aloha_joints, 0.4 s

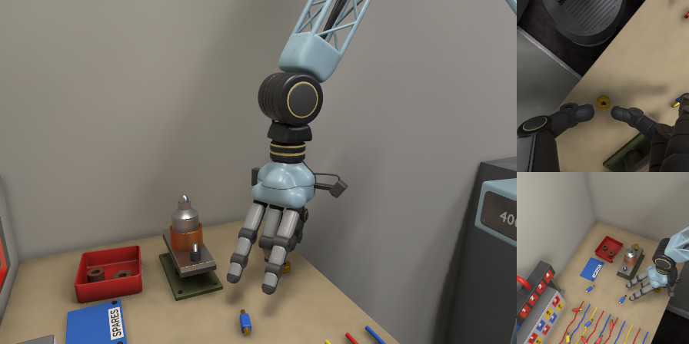R joints 67 33 42 132 -44 29 -38, 464 -236 35, 2 2 -100, 68 74 3, 25, tips 0 -26 158, 30 125 157, 0 23 161, -30 124 157. Torso joints 501. Camera 666 325 368, -25 -92 -29, -97 26 0
[1.176, 0.568, 0.732, 2.312, -0.761, 0.505, -0.663, 0.17, 0.000, -0.026, 0.158, 0.030, 0.125, 0.157, 0.000, 0.023, 0.161, -0.030, 0.124, 0.157, 0.501]

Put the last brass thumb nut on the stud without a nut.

[1.109, 0.599, 0.663, 2.312, -0.822, 0.464, -0.610, 0.16, 0.000, -0.025, 0.158, 0.030, 0.124, 0.157, 0.000, 0.023, 0.160, -0.030, 0.124, 0.158, 0.501]
